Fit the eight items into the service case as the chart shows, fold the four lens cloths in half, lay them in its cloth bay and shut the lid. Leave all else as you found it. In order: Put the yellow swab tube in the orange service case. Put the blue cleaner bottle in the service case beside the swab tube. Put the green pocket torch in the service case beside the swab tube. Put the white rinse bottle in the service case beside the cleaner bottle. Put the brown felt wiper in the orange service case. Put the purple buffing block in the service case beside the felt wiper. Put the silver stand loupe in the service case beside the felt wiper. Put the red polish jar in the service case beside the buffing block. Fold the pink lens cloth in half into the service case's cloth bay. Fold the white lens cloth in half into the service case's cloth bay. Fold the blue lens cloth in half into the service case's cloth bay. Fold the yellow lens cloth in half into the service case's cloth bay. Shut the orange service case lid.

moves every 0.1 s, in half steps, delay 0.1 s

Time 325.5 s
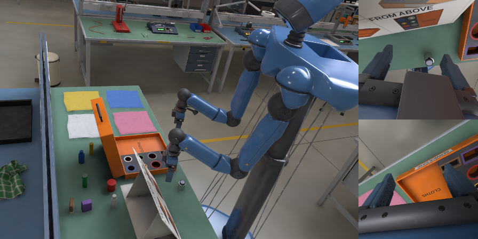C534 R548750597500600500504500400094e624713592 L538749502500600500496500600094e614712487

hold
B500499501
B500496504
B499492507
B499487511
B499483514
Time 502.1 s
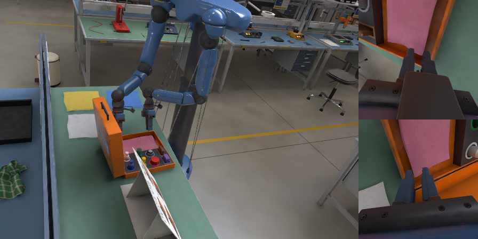C534 R464774594517590460541457420017e485707690 L508774616517590460459543580018e578712638

hold
hold
R496498507500502500504 L497498508501500503504
R492494516502502501513 L495494518504502505513
R486488534502502504500 L491488532510504511500
R476482549502504504525 L483482546513506517525
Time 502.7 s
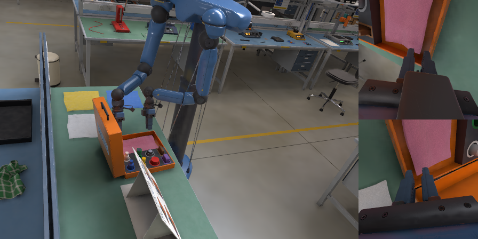C534 R463773596516590460541457419017e486707691 L507773618514591462459540582018e578712637

R469478561504506505500 L476478556517508522500
R459476564506506506517 L469476561518508523517
R443478561508506505500 L450476556518508523500
R426480553508504505500 L435478547518508521500
R416482539510504504500 L423482536514506518500
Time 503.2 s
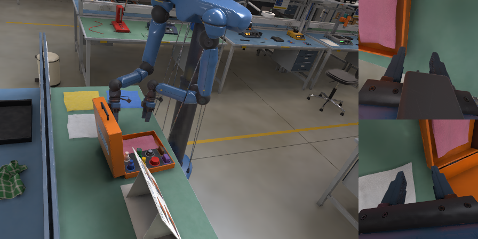C534 R451767612509593464538463415049e488710701 L498767633492597476459518589049e582711636

R410484531511504505500 L416486528511506516500
R409488525511504505500 L412486520509506513500
R409488521512504503500 L410488514507504511500
R407490517512504503500 L411488510507504511500
R407490512514504504500 L410490505505506510500
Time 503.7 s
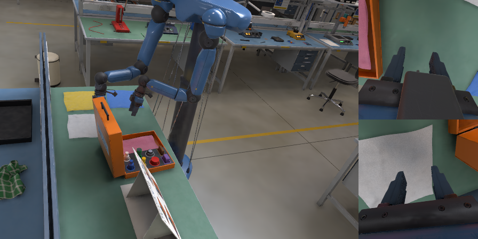C534 R426763620505596473536473411049e479708696 L474763640478597486462505592049e568712638

R407492505516504505500 L408492496505506508500
R407494498517504506500 L408494489503506507500
R409498495517506506500 L407496482501506506500
R414498491517506506500 L410498478501504503500
R422498489517504506500 L418498479499504502500
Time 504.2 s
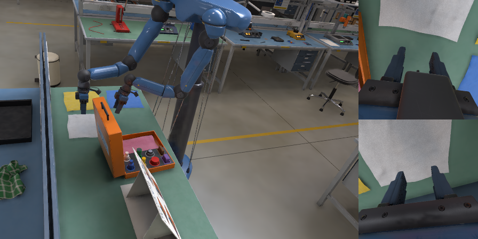C534 R401762621500599488533489406049e461697683 L448762637472595490467500594049e547709639

R434496492516504505500 L431498482499504502500
R455498496511504505500 L454498487
R474498496506502502500 L474496493499502502500
R491498499 L489496498
R499498502502500501500
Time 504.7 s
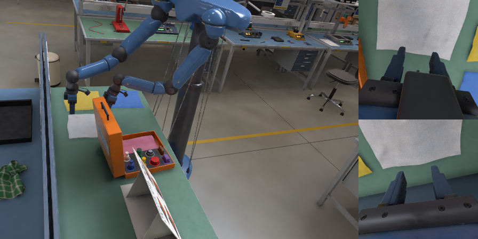C534 R387762618498600499531500405049e446680671 L434762634471595490469500595049e532704638

hold
hold
L500502500
R500508500e503514502 L500508500e500510500
R500522500e503528502 L500522500e500524500
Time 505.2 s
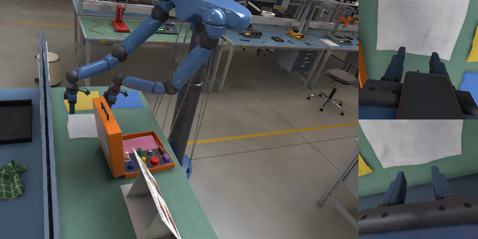C534 R387762619497600499531500405049e446679670 L434762634470595490469500595049e531704638

R500536500e502538501 L500536500e500536500
R501548498e498538499 L500546500e498542499
R500554500e497536498 L500552500e498542499
R500548500e497538498 L500550500e500540500
R500540500e500542500 L500542500e500540500
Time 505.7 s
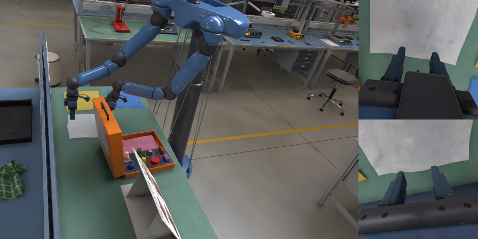C534 R387774619497600499531500405049e445688670 L434774634471595490469500595049e531713638

R500538500e502544501 L502538501e500540500
R500540500e500542500 L502540501e500542500
R500540500e500544500 L502540501e500542500
R500536500e503546502 L500536500e500542500
R500528500e506550506 L500526500e500540500
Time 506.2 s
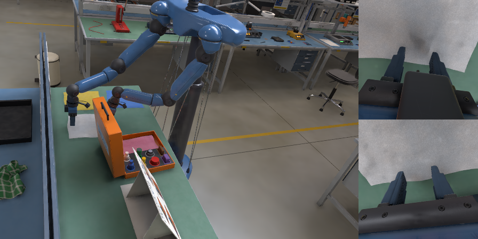C534 R387785619497600499531500405049e445700670 L434785634470595490469500595049e531725638

L500512500
hold
hold
R502502501
hold
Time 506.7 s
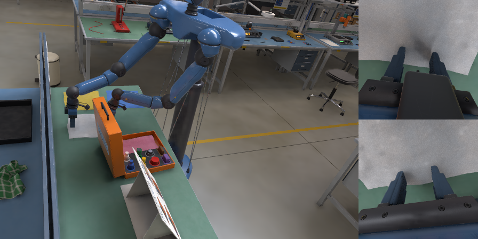C534 R387788619497600499531500405049e446706670 L434788634470595490469500595049e531730638

hold
R500504500 L500504500
R500508500 L500506500
R498512499499500502500 L498510499
R498516499 L497512498501500498500
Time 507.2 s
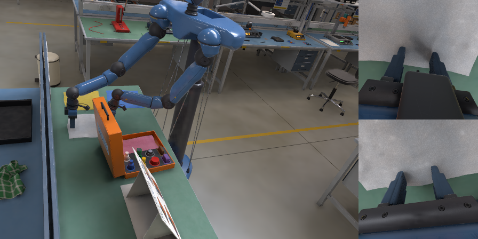C534 R387789619497600499531500405049e445705670 L434789634470595490469500595049e531730638

R498514499 L498512499
R497508498 L498508499
R498506499 L500506500
hold
hold
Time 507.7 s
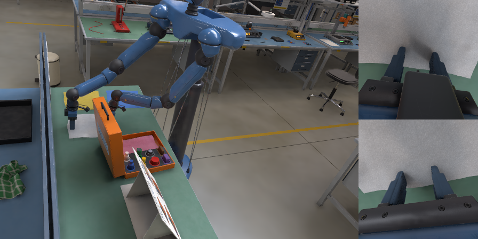C534 R387791618496600499531500405049e443701668 L433790633471595490469500595049e530729638

R500504500500500500492 L500506500500502500492
hold
R498506499
hold
R500506500500500500490 L500506500500500500490
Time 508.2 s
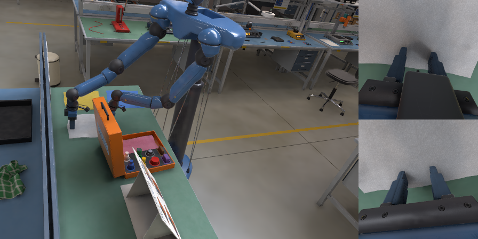C534 R387791618496600499531500405041e443700668 L433790633471595491470500595041e530729638

hold
R500506500500500500509 L500506500501500498509
hold
hold
L500506500500500500500
